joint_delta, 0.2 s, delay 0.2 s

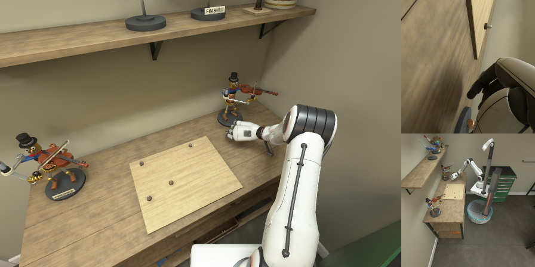R joints 21 54 88 71 65 140, 804 -63 31, 81 6 -58, -7 100 0, 51, tips 21 17 177, 21 116 178, 9 62 105, -14 57 94, -30 56 85. Torso joints 534. Base. Head 0 45. Camera 24 156 803, 71 0 -71, 0 -100 0

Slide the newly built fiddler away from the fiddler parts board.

R517467565524514437519t500485500i500515500m500500500r500500500l500500500 B500500500
